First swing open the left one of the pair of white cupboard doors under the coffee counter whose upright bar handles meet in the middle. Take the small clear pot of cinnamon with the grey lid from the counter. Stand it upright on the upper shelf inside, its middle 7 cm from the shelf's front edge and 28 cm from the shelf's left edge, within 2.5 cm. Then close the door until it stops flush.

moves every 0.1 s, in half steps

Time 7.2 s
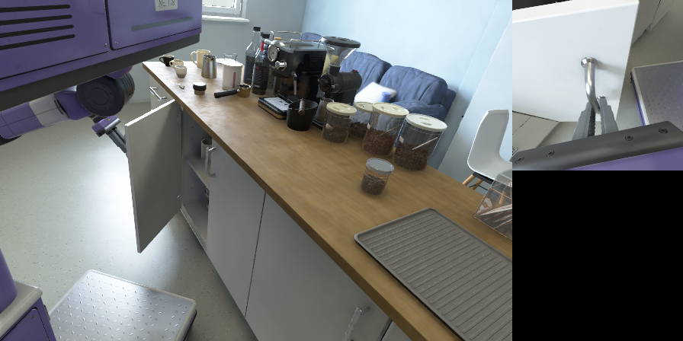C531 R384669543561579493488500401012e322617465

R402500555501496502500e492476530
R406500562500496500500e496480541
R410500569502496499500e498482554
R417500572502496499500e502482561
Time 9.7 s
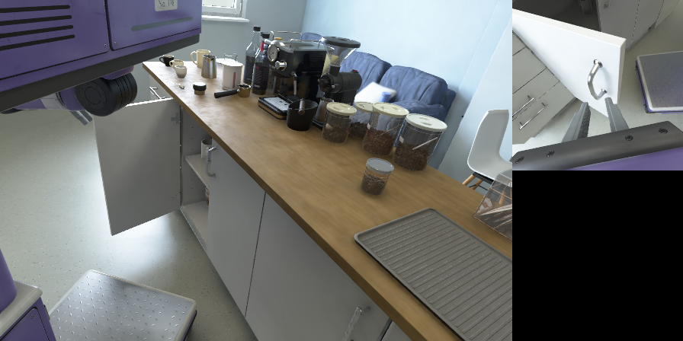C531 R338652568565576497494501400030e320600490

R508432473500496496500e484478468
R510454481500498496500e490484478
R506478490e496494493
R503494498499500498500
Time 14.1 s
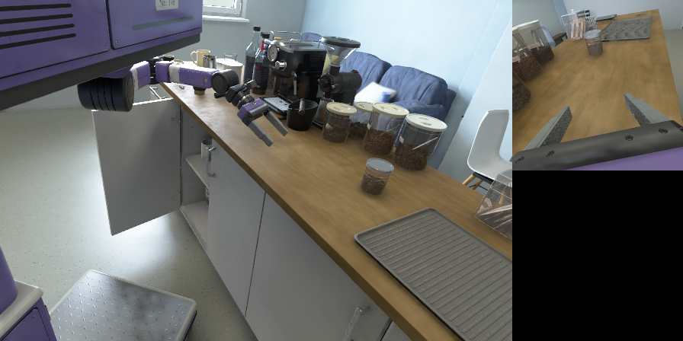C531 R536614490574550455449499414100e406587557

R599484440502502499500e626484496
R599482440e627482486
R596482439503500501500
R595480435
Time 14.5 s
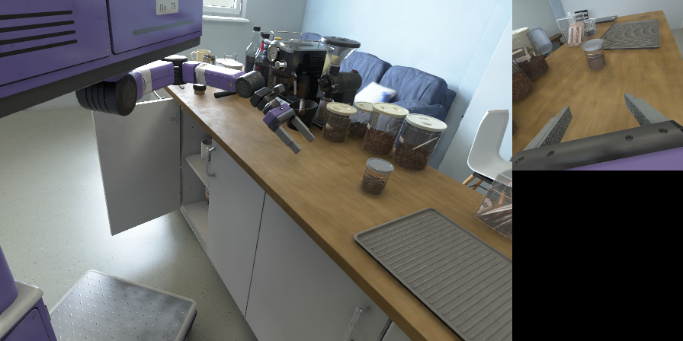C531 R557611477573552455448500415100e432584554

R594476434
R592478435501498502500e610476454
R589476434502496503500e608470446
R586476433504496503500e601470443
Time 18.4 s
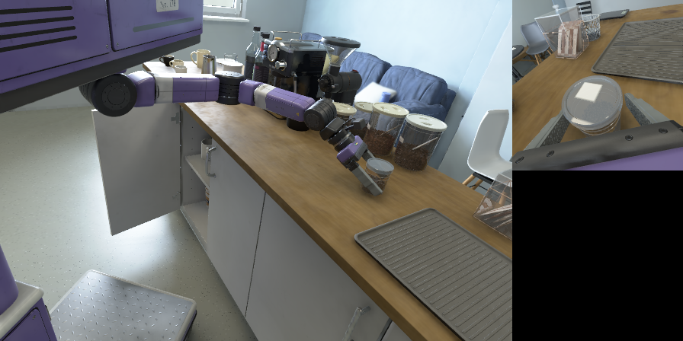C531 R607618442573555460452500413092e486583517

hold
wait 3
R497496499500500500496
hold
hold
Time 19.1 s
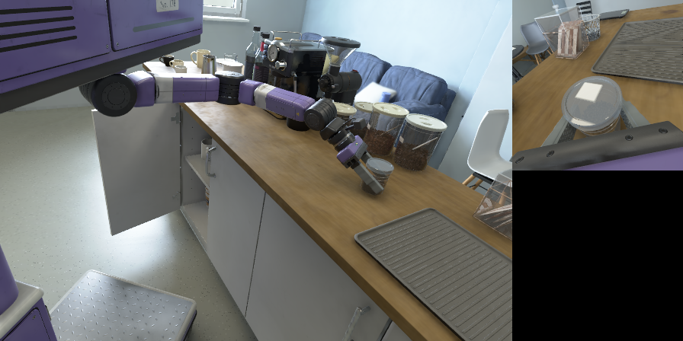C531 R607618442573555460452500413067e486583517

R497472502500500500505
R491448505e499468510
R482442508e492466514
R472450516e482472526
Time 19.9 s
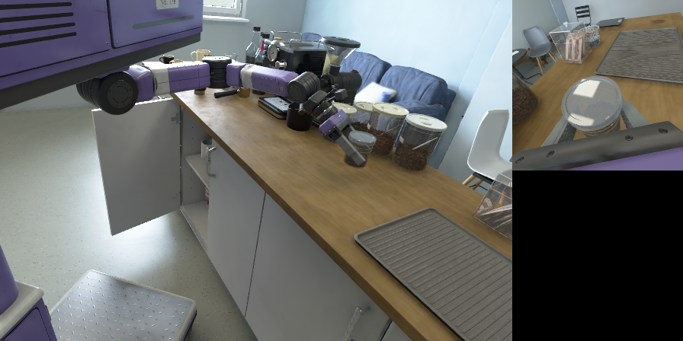C531 R590602454572555458449501414067e475575531

R405478560500506500500e416492570
R405482560498506501500e413496562
R405480560498506501500
R404488558
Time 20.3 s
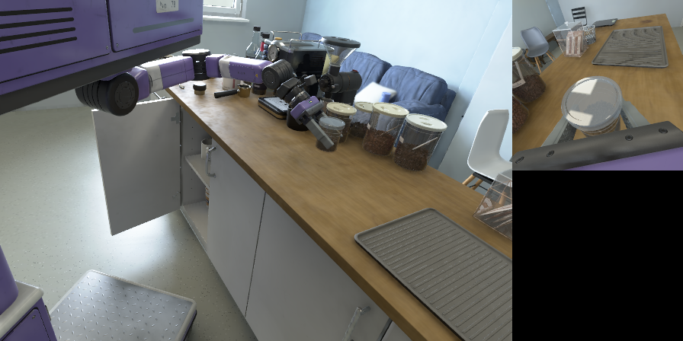C531 R570599467571555455446500416067e455574545

R403484557e404502545
R402488555500502500500e397506542
R401490553e396510535
R401492553e392512528
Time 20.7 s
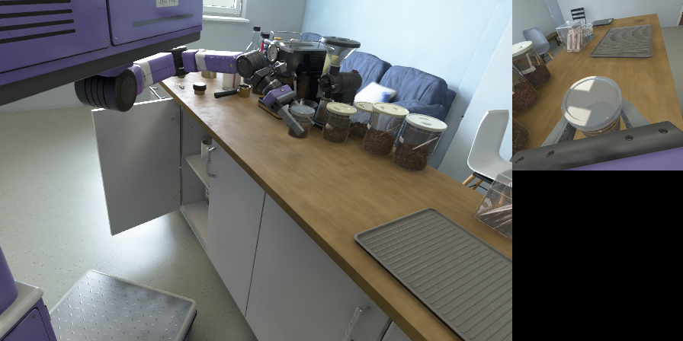C531 R549597479570555455446500416067e433575554

R400496554e386514522
R401494553
R400496551501500502500
R399498550501498502500e382522498
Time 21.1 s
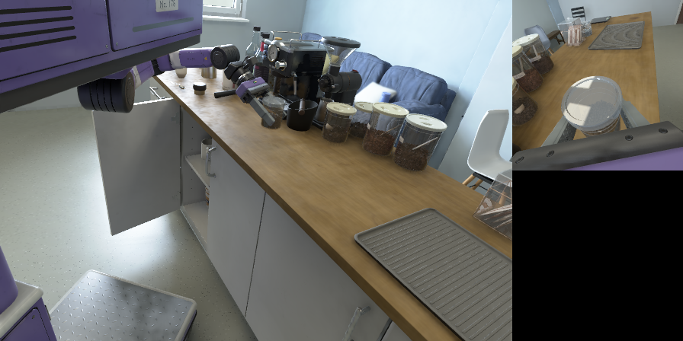C531 R527597491571555455446500416067e408580557

R398502548500498500500e379528488
R398504548500496500500e380534478
R400506547500496500500e384538469
R400508547498494501500e385542459
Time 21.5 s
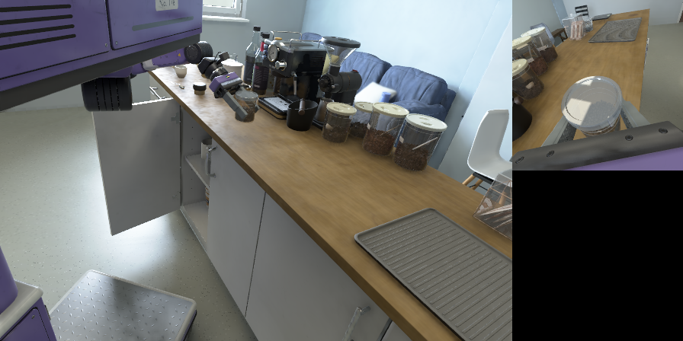C531 R505598501572555458449501414067e382586553

R399512545498494501500e387546449
R399514545500494500500e388546439
R400518547501492502500
R402524546501490502500
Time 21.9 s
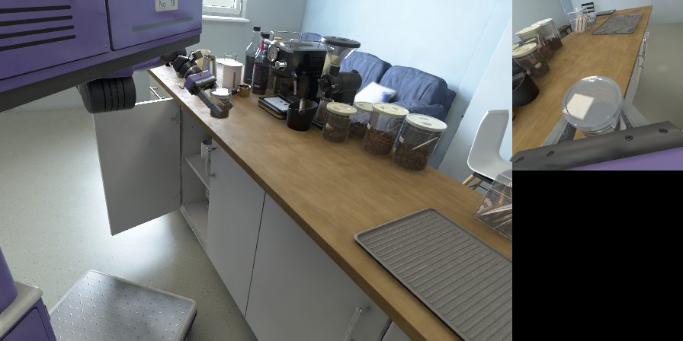C531 R484602512575555463455500411067e357597540

R404530545500488500500e408556409
R405538544500488500500e416552403
R410546544499486503500e429550402
R415554545499484503500e441552400
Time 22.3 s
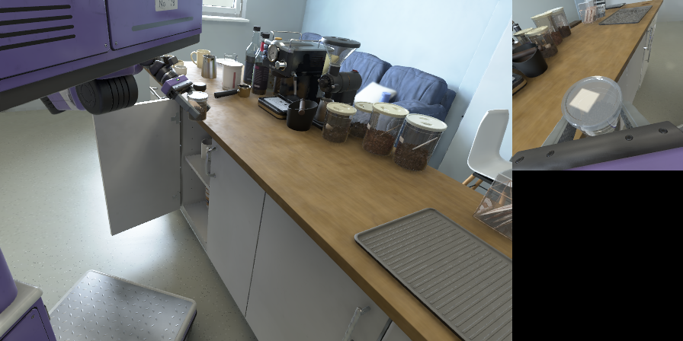C531 R463611521578555470465500407067e339609519

R421562547501482502500e454554397
R430570546501482502500e466554402
R442580544501482502500e480552411
R454588544501480502500e492552417
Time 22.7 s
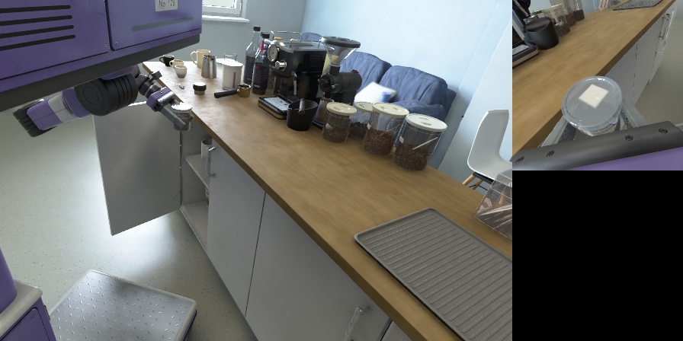C531 R449628531582554482478500403067e332621498

R465594545501480502500e504552429
R477598545499480503500e512548443
R489600545499480503500e518546455
R499602544501482502500e523544464
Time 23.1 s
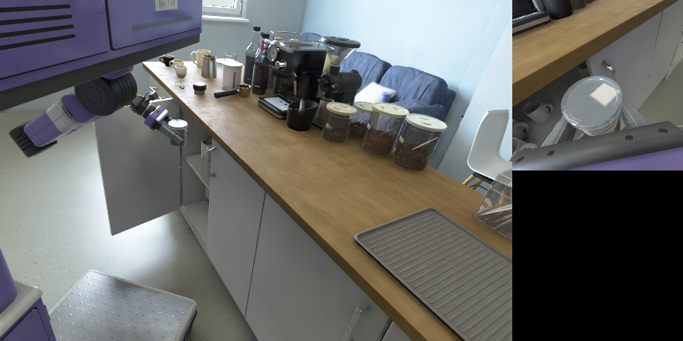C531 R445650541584555493492500400067e334633484

R507600544501482502500e526544474
R513598543501482502500e530542481
R517596543501482502500
R521590541501484502500
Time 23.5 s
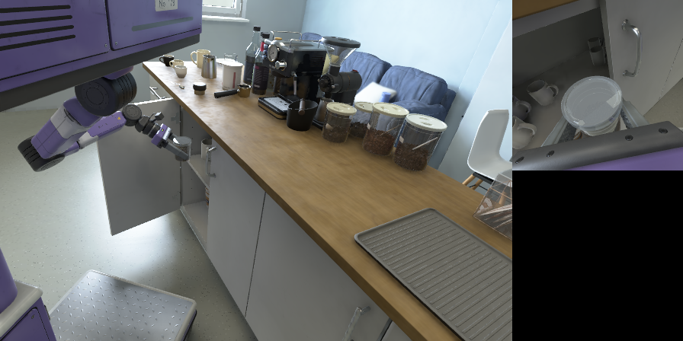C531 R448672551584555504505500400067e341643479

R519572533501488502500
R515552523500490500500
R508526514
R502506503
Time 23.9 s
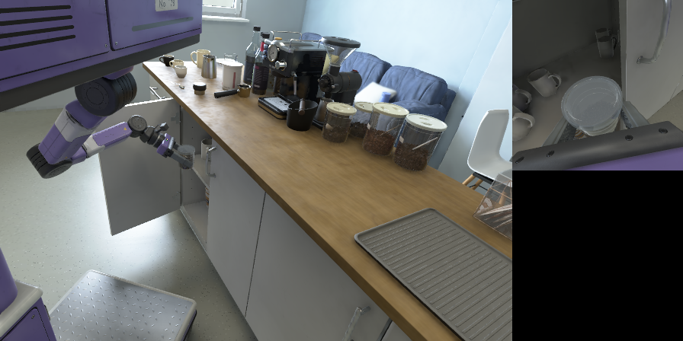C531 R450682556583555509511500401067e347648479

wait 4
R502498499
hold
R503498501
hold
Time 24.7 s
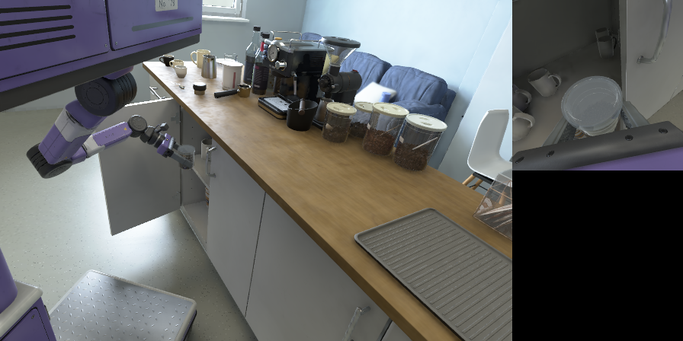C531 R451682556583555509511500401067e347648479

hold
hold
R521510513500498500500
R546524529500494500500
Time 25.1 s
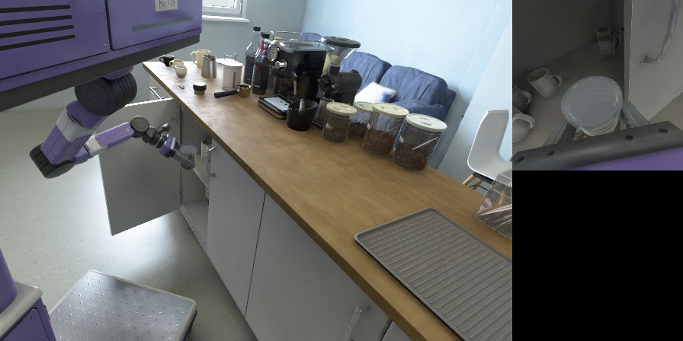C531 R454683558583554509511500401067e348649480

R566532541501492502500
R576536545501492502500
R582538544500494500500
R583538541500494500500
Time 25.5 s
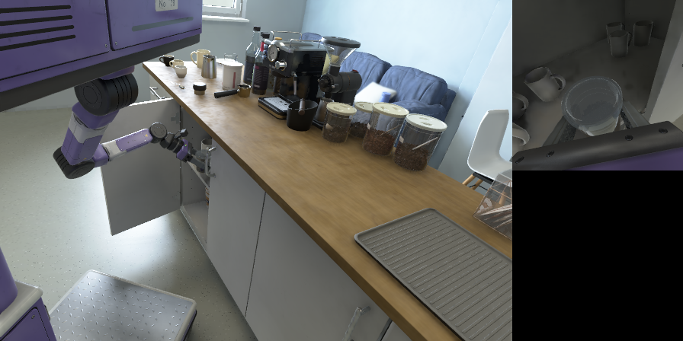C531 R470692567583555513516499401067e360654490

R580536536501494502500
R573536528
R560538521503496501500
R545540514
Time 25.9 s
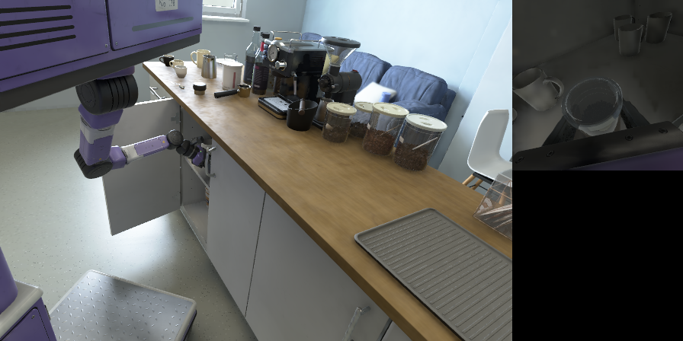C531 R485701573582555515518500402067e372658498

R528540509
R515536503500498500500
R505528502e508502502
R500520500
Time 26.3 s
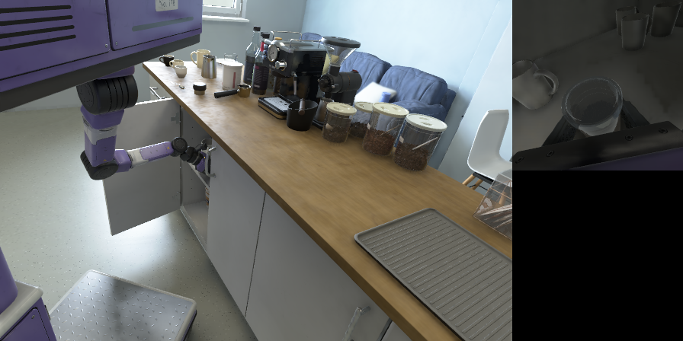C531 R488708574582555516519500402067e377659499

R500508500
hold
hold
R499504498500500500525
hold
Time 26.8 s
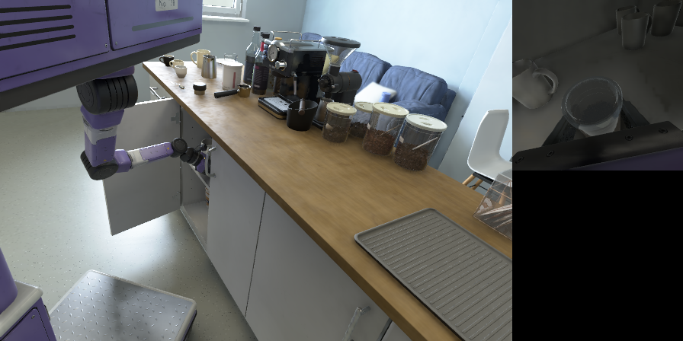C531 R488708574582554516519500402067e377659499

hold
R502500499
R502496499
hold
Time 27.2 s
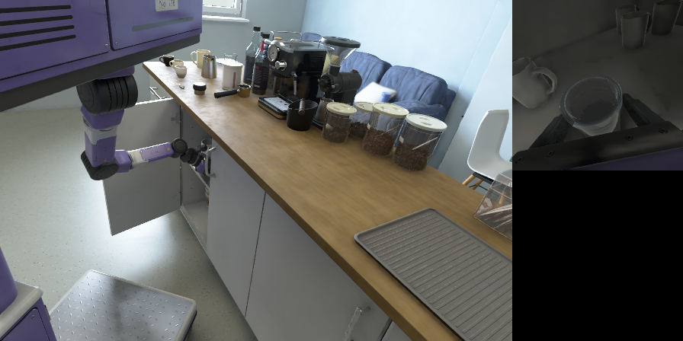C531 R488709574582555516519500402092e377659499

R490492499
R475484493
R456474490
R436464488
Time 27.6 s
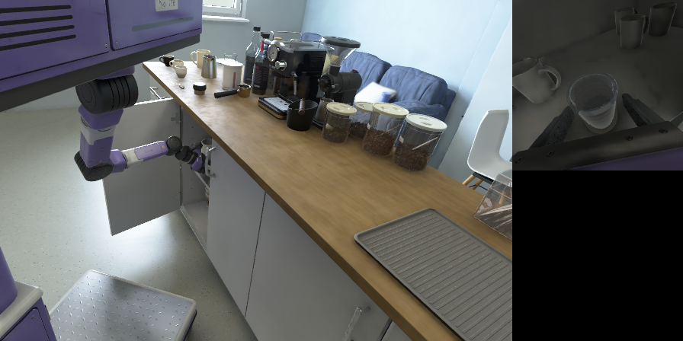C531 R481705572582555516519500402092e373659496

R423454481
R417446478499502503500
R416440474
R419438470499504503500e430466473
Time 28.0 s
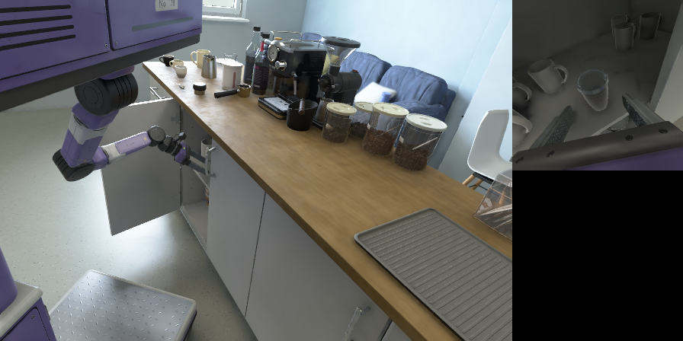C531 R463694567581556516519500402092e360655488

R423436465497504504500
R427434463498504505500
R437440465498506505500
R449450471
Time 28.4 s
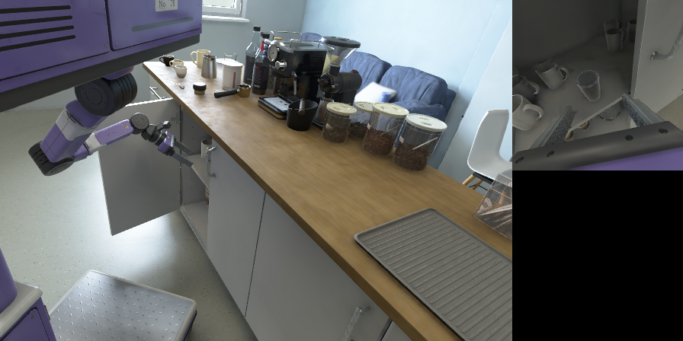C531 R448681560580559513516500401092e347648481

R468466479499504503500
R485484490
hold
R503498501
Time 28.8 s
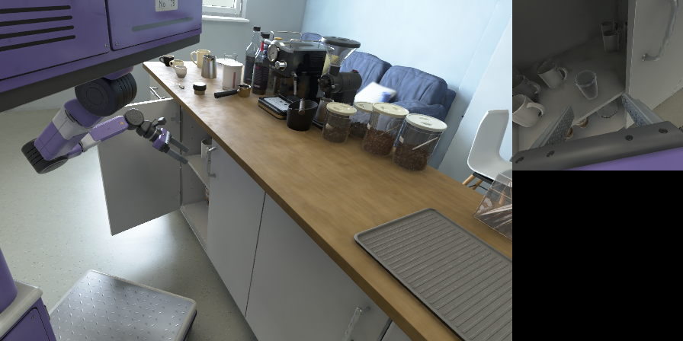C531 R445678558579560512515500401092e343645480

hold
R494482501500500500460
R477452504499502503460
R461426508499504503460
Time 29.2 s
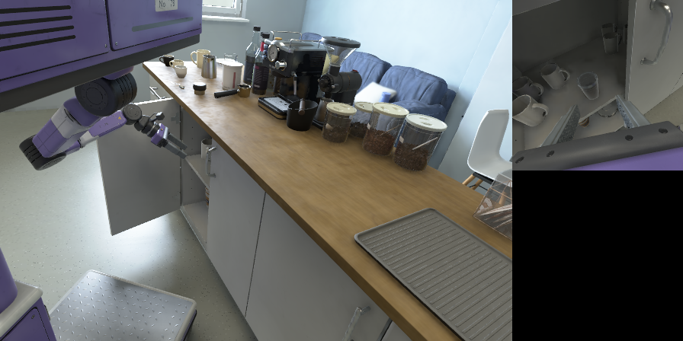C531 R442671559579561511514500401058e341643481

R451414511500506504460
R448408513500506504460
R446406514498506505470e460434531
R441408517498506505500e461430529
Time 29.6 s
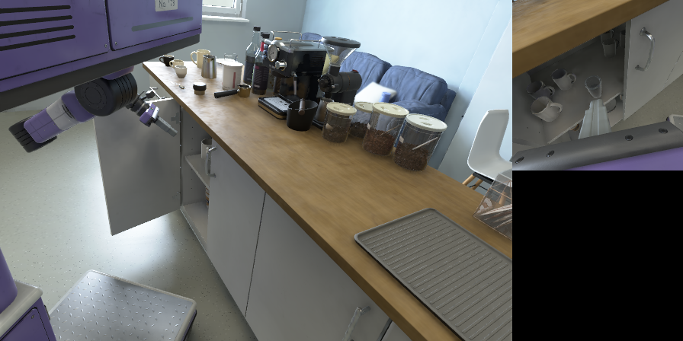C531 R430652562576564508510500401000e333630487

R438410521499506503500e466434526
R436414525499504503500e472438523
R433418528500504504500e476438523
R430426530500504504500e480438522
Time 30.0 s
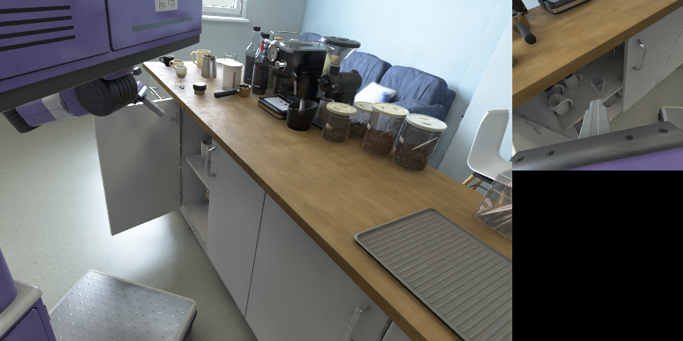C531 R415634568575566505507500400000e326616492

R426432535499506503500e485442522
R420442541e490448524
R414454544501504502500e493452525
R412470547501506502500e500462528
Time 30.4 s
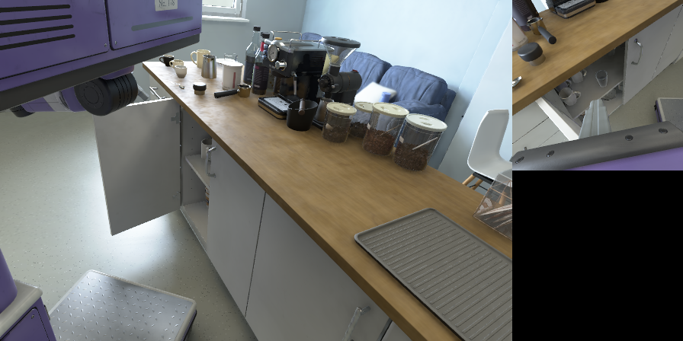C531 R396622577574567502503500400000e324604497

R409484551500506500500e505468534
R409506551500504500500e509478532
R413528549500504500500e515490535
R418548542500504500500e518498536
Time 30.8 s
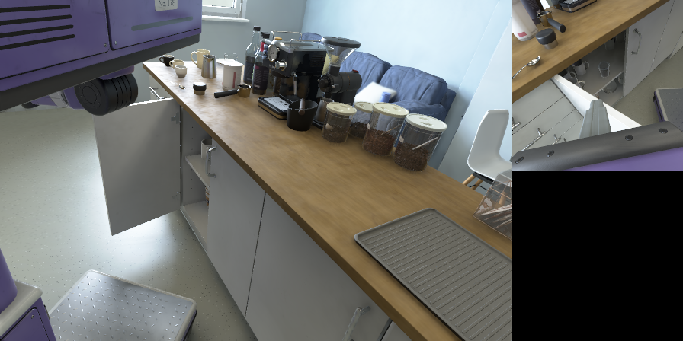C531 R377625588575566499499500400000e326599505

R426564535500504500500e520502535
R445574520500504500500
R471574502500504500500
R499564482
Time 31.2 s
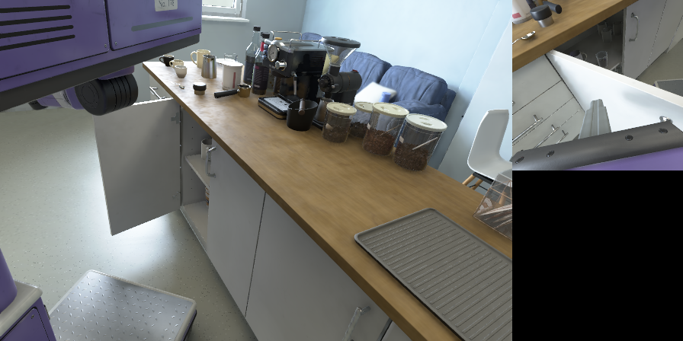C531 R367641591576565497496500400000e330602510

R524550466
R537534459e487536452
R538518461
R537504459500502500500
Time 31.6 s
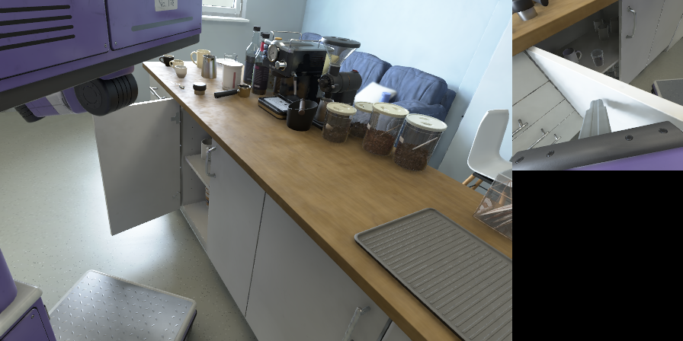C531 R374647583575566497496500400000e328610502

R542500456501502497500
R554498449500504496500e495530459
R568498446499502494500e497530458
R581498443499502494500
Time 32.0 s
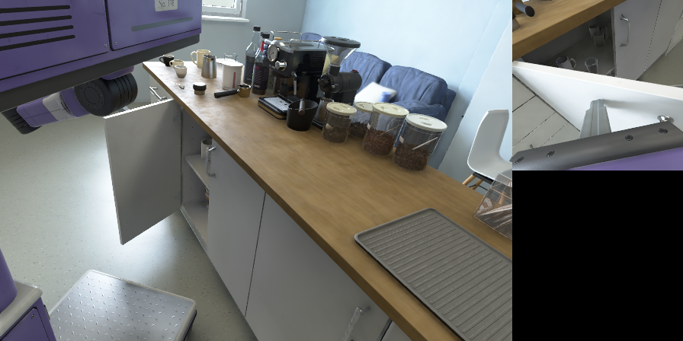C531 R387647572577563496495500400000e327617493

R586498449499502494500
R589496459500500496500e512536477
R593496466500498496500e512530484
R595496474499498494500e517530493
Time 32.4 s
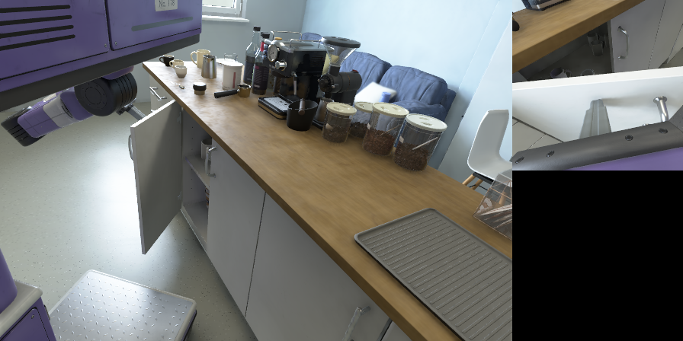C531 R406647564579561496495500400000e329624487

R598498482499496494500e520532503
R600498490501496493500e523528512
R600498499501494493500
R593498507499494494500
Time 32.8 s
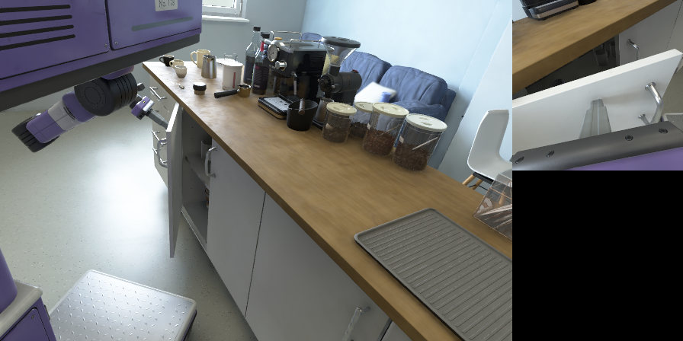C531 R428647563582557499499500400000e334631489

R586498514500494496500
R577496519500492496500e522512531
R566498520500492496500
R555498520503494496500
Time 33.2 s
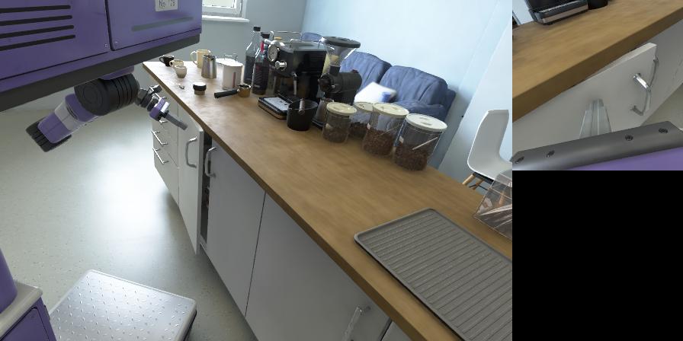C531 R443647567584554503504499400000e340634496

R545498518503494496500
R535498517
R526498513499496498500
R516496507
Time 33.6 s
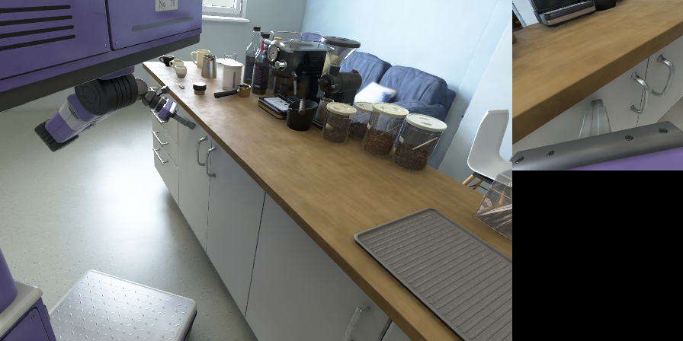C531 R450647570585553505507499400000e343635501

R508496502
hold
hold
R478492494502500499540
R448488485502500499540e474496462
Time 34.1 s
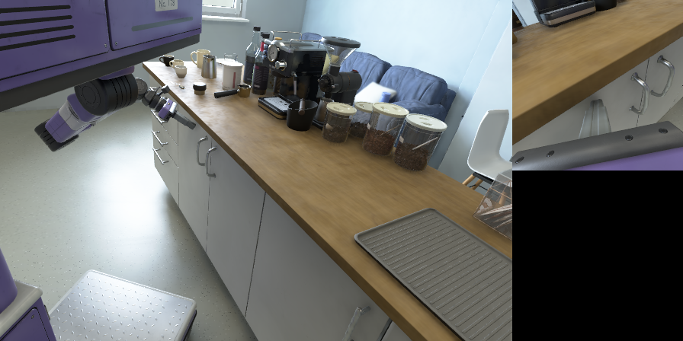C531 R449647570585553506507499400000e343635500

R427488477502500499540e467492450
R422488475500500500540
R427488477500500500530
R438488480
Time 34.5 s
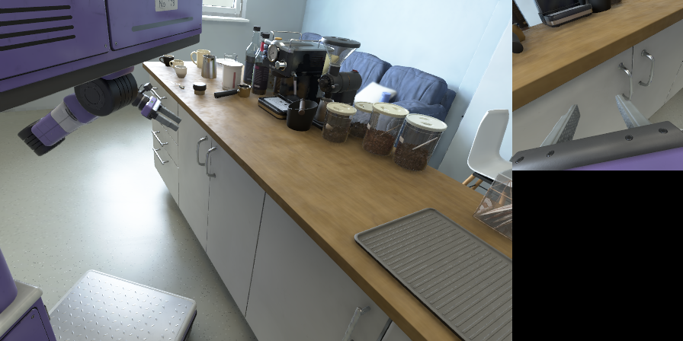C531 R432645565585553506507500400070e337634489

R453490485
R467494491
R484498493
hold
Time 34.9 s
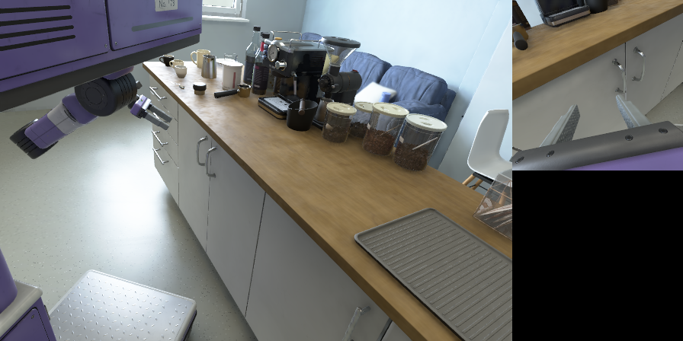C531 R425644563585552506507500400070e335634484

R502498499
hold
hold
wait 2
R503498498
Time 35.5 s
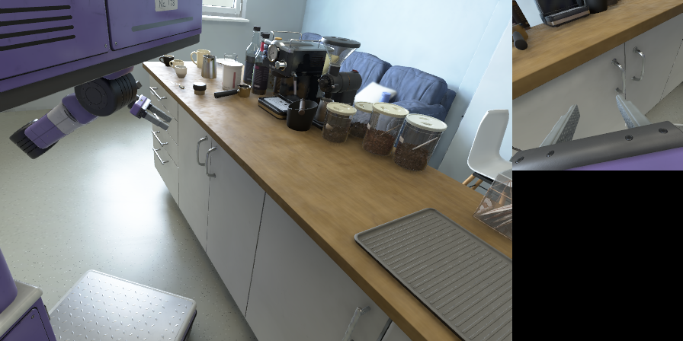C531 R425644563585553506507500400070e335634484

hold
hold
hold
hold
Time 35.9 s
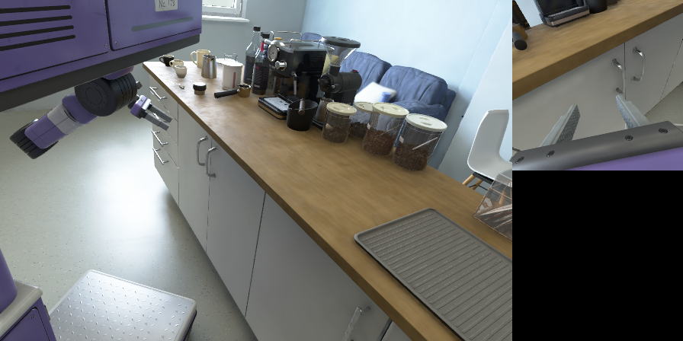C531 R425644562585553506507500400070e335634484

hold
hold
hold
hold
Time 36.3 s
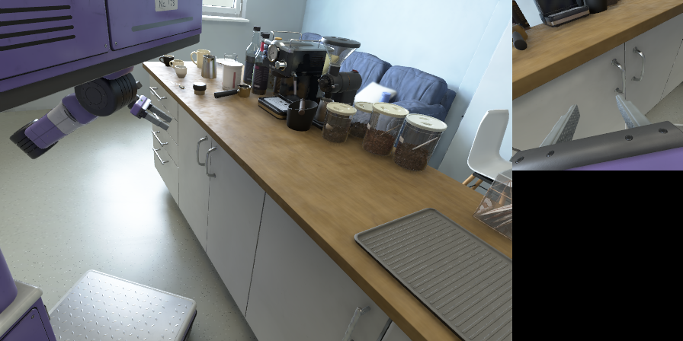C531 R425644562585553506507500400070e335634484

hold
hold
hold
hold
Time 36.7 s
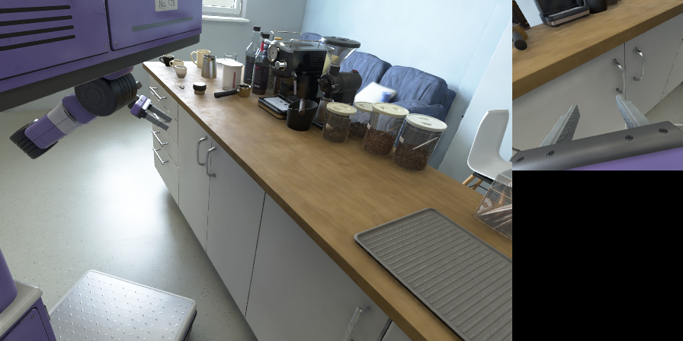C531 R425644562585553506507500400070e335634484

hold
hold
hold
hold
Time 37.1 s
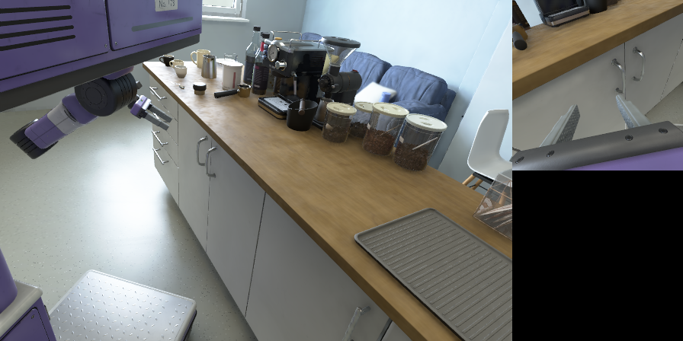C531 R425644562585553506507500400070e335634484

done
